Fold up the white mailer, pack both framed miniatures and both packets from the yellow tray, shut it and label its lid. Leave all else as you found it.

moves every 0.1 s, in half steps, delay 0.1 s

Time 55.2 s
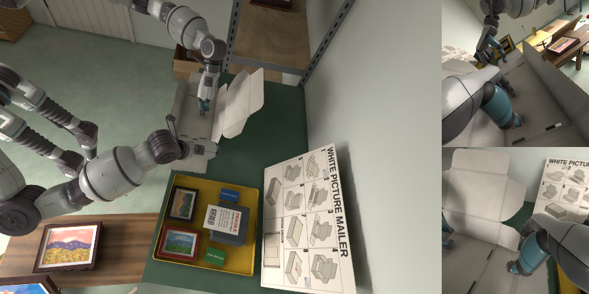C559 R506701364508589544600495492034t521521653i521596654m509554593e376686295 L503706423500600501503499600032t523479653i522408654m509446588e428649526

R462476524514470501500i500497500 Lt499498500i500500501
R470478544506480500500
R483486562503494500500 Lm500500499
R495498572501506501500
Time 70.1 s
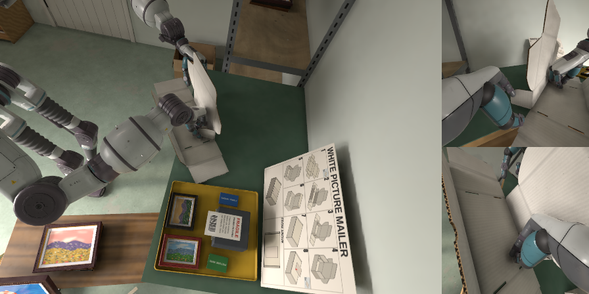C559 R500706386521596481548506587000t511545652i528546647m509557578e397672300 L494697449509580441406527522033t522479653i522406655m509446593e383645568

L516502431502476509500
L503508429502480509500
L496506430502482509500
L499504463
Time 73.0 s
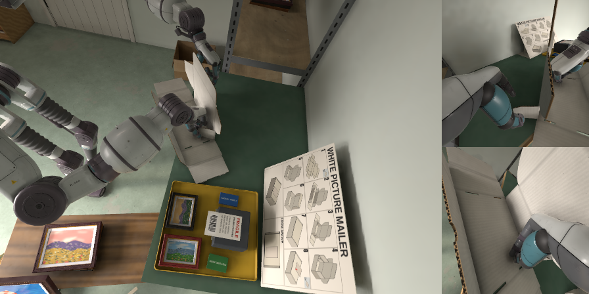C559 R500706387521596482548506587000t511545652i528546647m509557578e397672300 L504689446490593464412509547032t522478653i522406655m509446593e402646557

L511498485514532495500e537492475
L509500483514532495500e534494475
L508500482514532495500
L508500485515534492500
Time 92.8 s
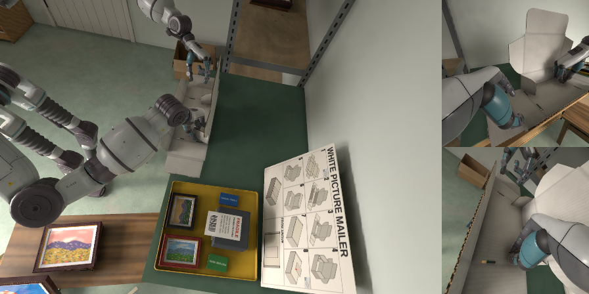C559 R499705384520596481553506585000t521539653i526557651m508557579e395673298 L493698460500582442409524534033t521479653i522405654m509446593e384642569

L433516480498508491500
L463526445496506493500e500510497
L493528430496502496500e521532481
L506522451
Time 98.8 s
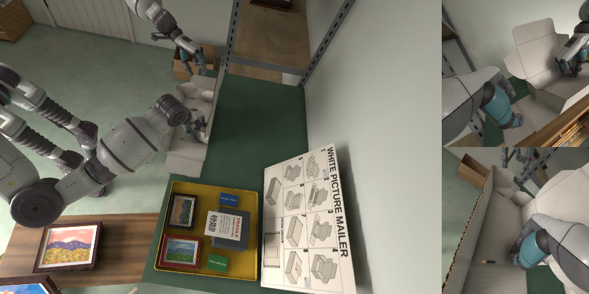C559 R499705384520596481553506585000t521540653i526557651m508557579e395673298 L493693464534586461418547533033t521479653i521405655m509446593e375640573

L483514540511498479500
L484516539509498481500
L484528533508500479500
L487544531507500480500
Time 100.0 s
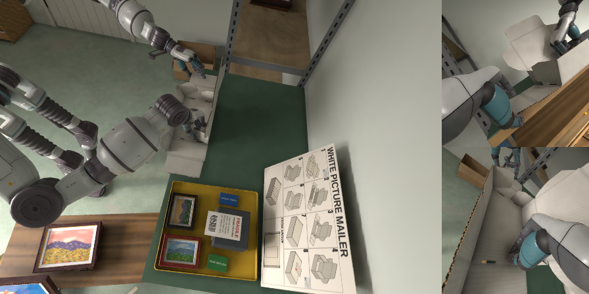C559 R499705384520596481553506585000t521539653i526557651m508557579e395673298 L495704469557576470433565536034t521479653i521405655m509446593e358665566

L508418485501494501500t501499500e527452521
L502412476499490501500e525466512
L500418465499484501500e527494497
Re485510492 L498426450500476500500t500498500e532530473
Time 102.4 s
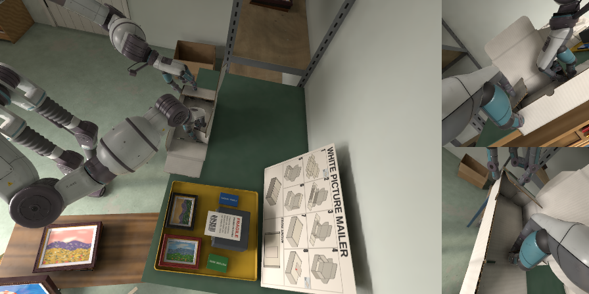C559 R499705384520596481553506585000t521539653i526557651m508557578e396672298 L484690433548588494414548515034t520480653i521405655m509445593e381688537

Lt502493499i501506499m500501496
Lt501495500m500500496
L507508496500502503500m500500496
L512512492507502513500i500504500m500500496
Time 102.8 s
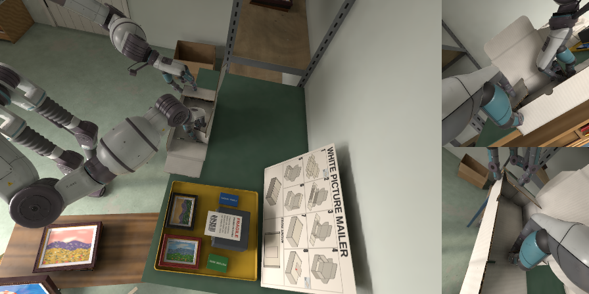C559 R499705384520596481553506585000t521539653i526557651m508557578e396672298 L484690433547588494414548516029t521476653i521406654m509446587e381688537

L516518485513504526500t500498500m500499497
L519522480518504535500i500503500m500499499
L518528478520504536500t501500500i500501500m500500501
L518528481522500536500m500500503
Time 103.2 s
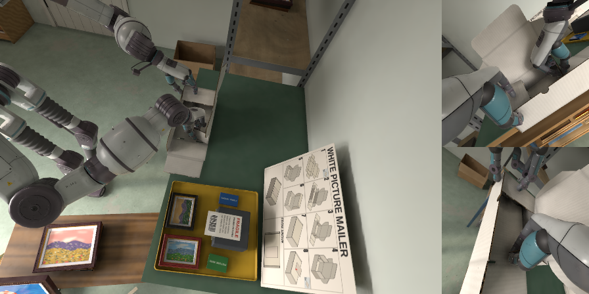C559 R499705384520596481553506585000t521539653i526557651m508557578e396672298 L485692430533594501407532521029t520476653i522407654m509445584e390686533

L516530485524498535500t501499500m500500503
L516530488525496534500m500500503
L516532491527494532500i500500501m500500503
L516534494527494532500e560484445
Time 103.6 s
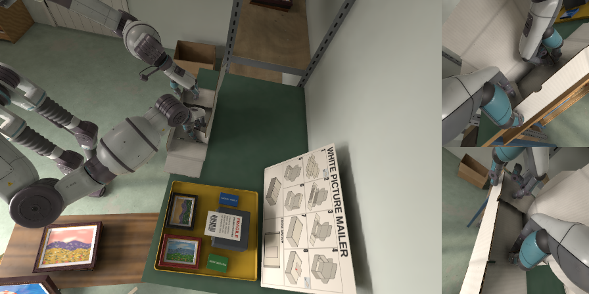C559 R499705384520596481553506585000t521539653i526557651m508557578e396672298 L485697428511598517403507522030t521477653i522408654m509446588e403684523

L516534496524494532500i500499500m500500502
R498544491 L515526508519494523500t501499500
R498544489 L512516516512494510500
R498544486 L509508522508496503500t500498500
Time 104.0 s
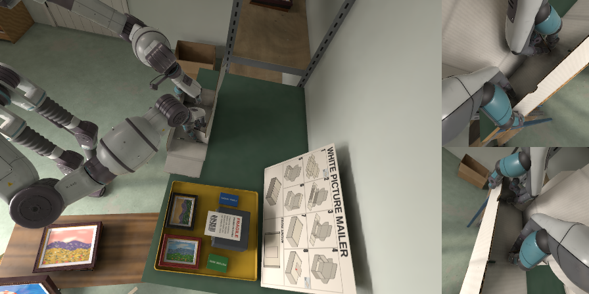C559 R499705384520596481553506585000t521540653i526558651m508557578e396672298 L486702429493595532402487518032t522479653i522407655m509446590e413682513

R498544483 L507504523506496500500m500500501
L509504522506496500500
L509506522507494499500
L509506522508494500500
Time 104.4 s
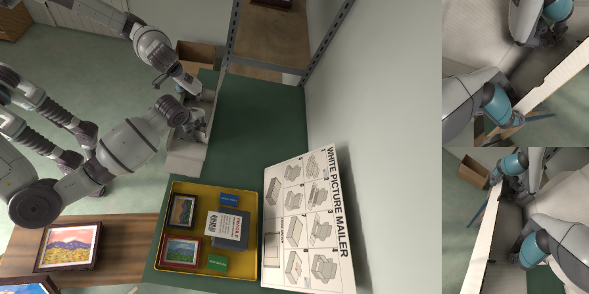C559 R498705384520596482552505585000t521540653i526558652m508557578e395672297 L486702434492593535402486515031t522478653i522407655m509446591e413681514

L509506524507494499500
R499544490 L508504517
R500544494 L507502507500494497500
R502544496 L505490506493494490500
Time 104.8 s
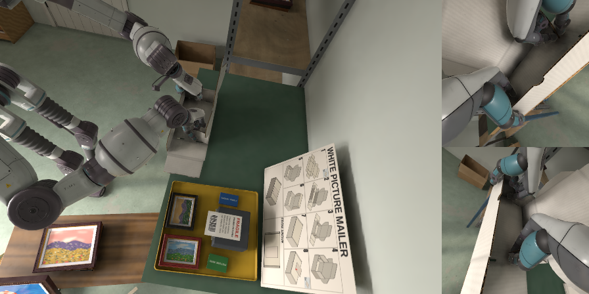C559 R498705384520596482553505585000t521540653i526558651m508557578e395672297 L487702435493592539402487514031t522478653i523406655m508445591e413680514

L504476510484494482500
L502476514477494478500
L502486517471494477500t500501500
R500544497 L502498514478496485500e461506541
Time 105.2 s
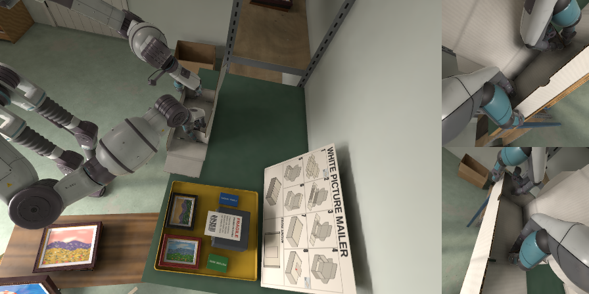C559 R498705384520596481553506585000t521539653i526557651m508557578e396672297 L486698435504596529401500513031t522477653i523407655m509445591e410681519

L505500509i498499500m500500502
Lt500501500i497498500
hold
Li496497500
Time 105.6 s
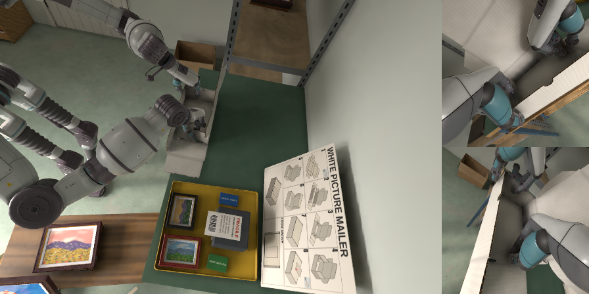C559 R498705384520596481553506585000t521539653i526557651m508557578e396672297 L486697436508597522401505513031t522478653i523407655m509446593e405682524

hold
R506504500500500500500 L506504500500500500500i496497500
hold
Li497497500
hold
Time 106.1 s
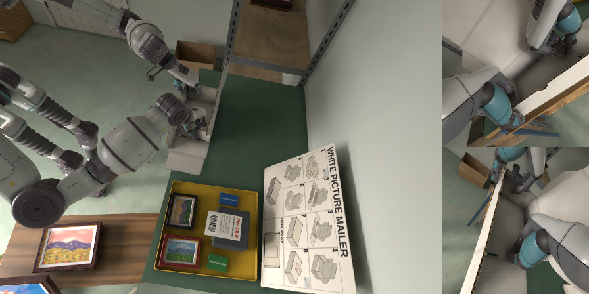C559 R499705384520596480553507585000t521540653i526558652m508557578e396672298 L487698436508597521401505513033t522478653i521404655m509445593e405682524

Rt502514496 L497502500i498500499
Li498501499
R497520497504500502500 L499504501501498501500i498502499
R495542494507500502500 L496502504501496501500
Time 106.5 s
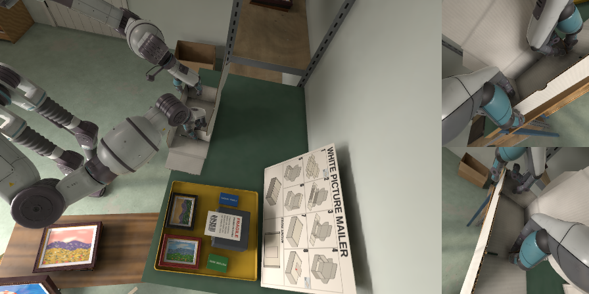C559 R499705384520596480553506585000t521540653i526558652m508557578e396672298 L487697436508597522401506513034t522478653i521403655m509445593e405682524

R492552491 L496502504i498502500
L497504503i498502500
L503506500
Li498503499
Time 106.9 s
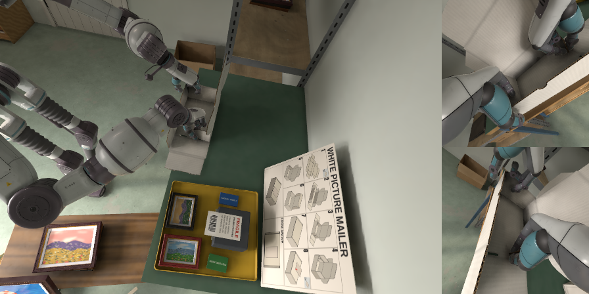C559 R499705384521596482553505585000t520539653i526557651m508558577e395672297 L485697437508597522401505511033t522479653i521404655m509445593e404682524

hold
R495554491 L509506498503500506500
R498558491 L516514494511502517500
R498560491 L523522490517504525500i498501500
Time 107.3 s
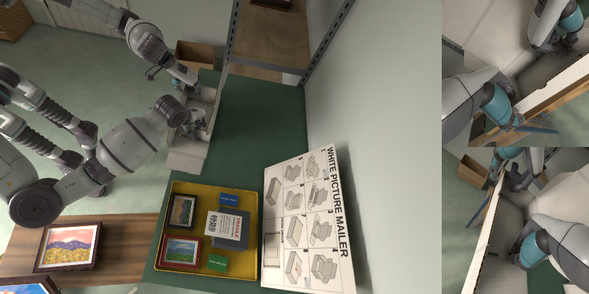C559 R499705384521596482553505585000t520540653i526557651m508558577e395672297 L486697436505597523401503512032t522479653i521406654m509446593e405682523

R499562490 L527526488520504522500
L524524494519504515500
L517516504i498499500
L512508510506500503500i498498500
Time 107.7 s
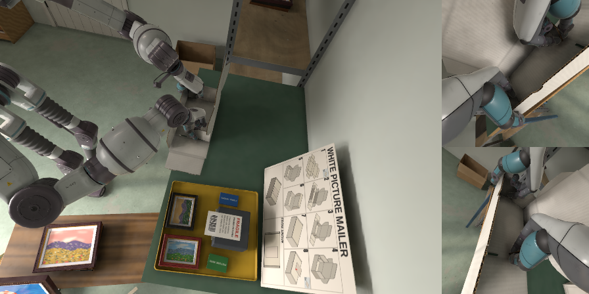C559 R499705384521596482553505585000t520539653i527557651m508558577e395672298 L488701436494593536402488514032t522479653i522408654m509446593e412680516

L511506512503500500500
L511506512503500500500
L512506513503500500500i498497500
L512506513503500500500
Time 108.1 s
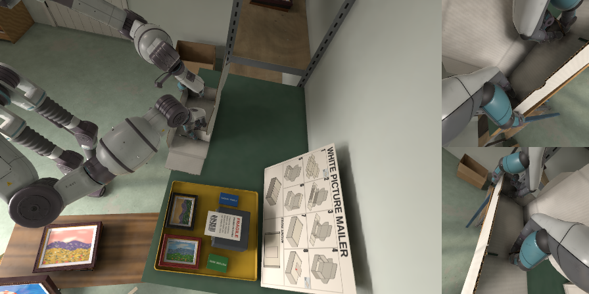C559 R499705384520596482553505585000t520539653i527557651m508558577e395672298 L489702438494592538402487514032t522479653i522407654m509446593e413679517

hold
hold
L509496510495496494500i497496501
L509486510491494490500m500500501
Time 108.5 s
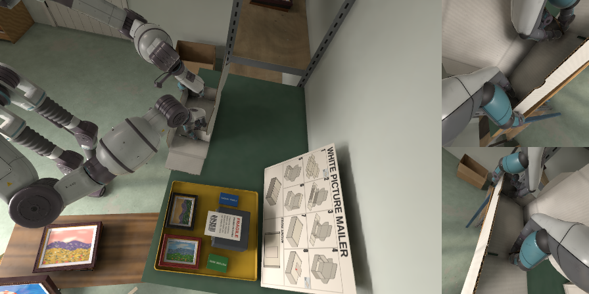C559 R499705384521596482553505585000t520539653i527557651m508558577e396673298 L489702438495592539402488516032t522479653i522407654m509446593e413679517

L507478510486494485500i497496500
L508476512484494485500
L507484513481494485500e470500535
L507498513479496486500m500500499e464504538
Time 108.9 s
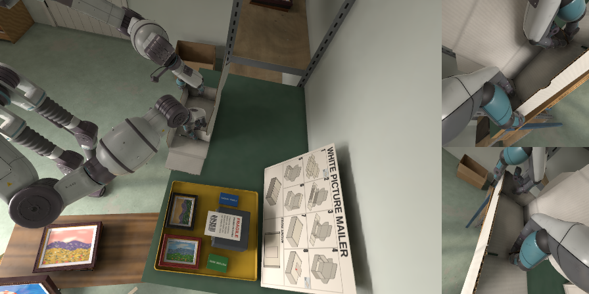C559 R499705384521596482553505585000t520539653i527557651m508558577e395673298 L489697438503596529401498516033t522479653i521404655m509446594e409679521

L509500510486496491500
hold
Li497499499
Li497499499
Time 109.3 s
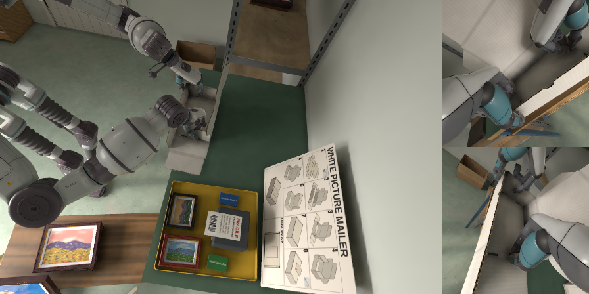C559 R499705384521596482553504585000t520539653i527557651m508557577e395673298 L489697439507597521401504516033t522479653i522405655m509446593e405680526

L508504506
L508510506i497499500
L508518506i497500500
L510522505m500500501
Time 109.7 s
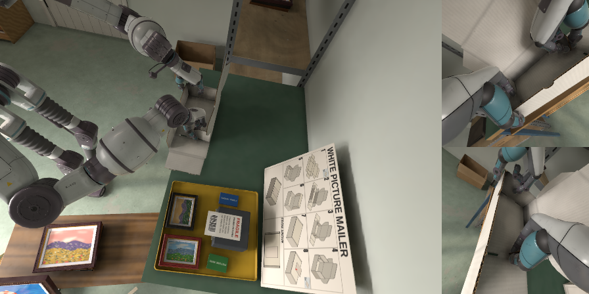C559 R499705384521596482553505585000t520539653i527557651m508558577e395673298 L489698439508597521401504515033t522479653i522405654m509446593e404680526

L508528506
L510534508
L510540508
hold
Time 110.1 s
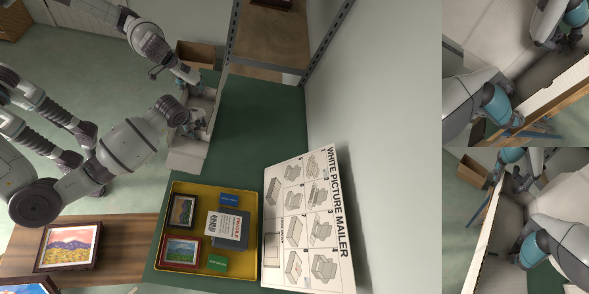C559 R499705384521596482553505585000t520539653i526557651m508558577e396672298 L489699439511597522401507515032t522479653i521406655m509446593e403681526

hold
hold
L508540509
L509542510i497498500m499499501
hold
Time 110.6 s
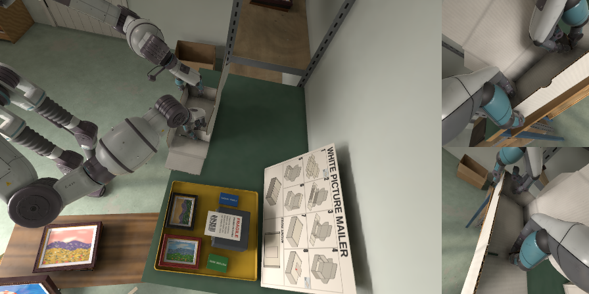C559 R499705384521596482553505585000t520539653i526557651m508558577e396673298 L489699439512597522402509515032t522479653i521406655m509446593e403681527

hold
R499562490 L509542513i497498500
L511542515m500500501
L511542515497496511500
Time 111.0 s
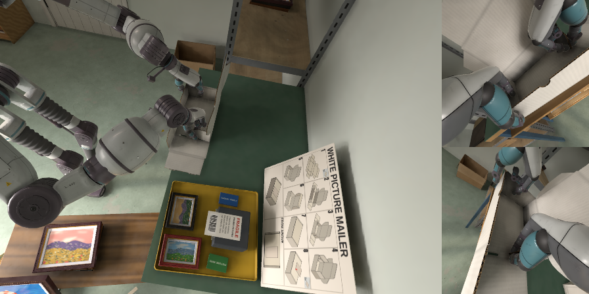C559 R499705384521596482553504585000t520539653i526557651m508558577e396673298 L489699438513596523402509516034t522479653i521404655m508445592e403681527

hold
Li498500499m501501502
hold
L509538516i499501499
L509530516i500501500
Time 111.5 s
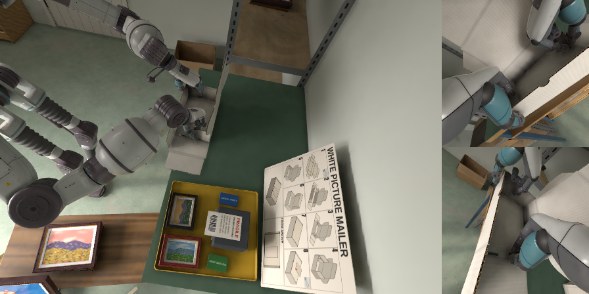C559 R499705384521596482553504585000t520539653i526557651m508558577e396673298 L489700438513596523402510516034t522479653i521404654m508446593e403681527

L509520513
L511510512
L509502510i500501500
L511494509
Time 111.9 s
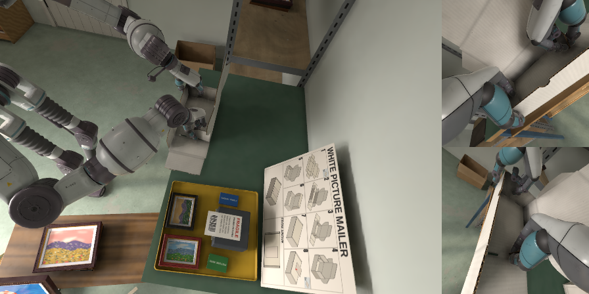C559 R499705384521596482553505585000t520539653i527557651m508558577e396673298 L489699438511597523402507516033t522479653i522405655m508446593e404681526

L511488506
L513492502
L515498502m500500499
L515506505i498499500
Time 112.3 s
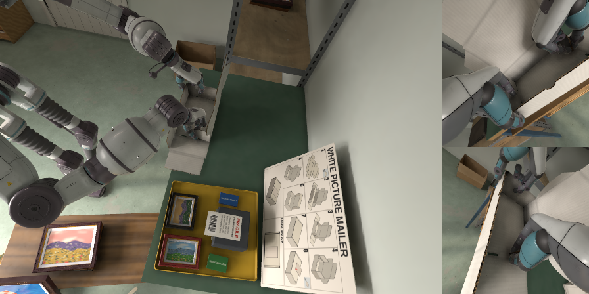C559 R499705384521596482553505585000t520539653i527557651m508557577e395673298 L490697439508597522401505515033t521480653i523407655m509446594e405681526

L512506508500498500500
Li497497500
Lt500497499
Li496496500
Lt499496499
L511506506i496495500
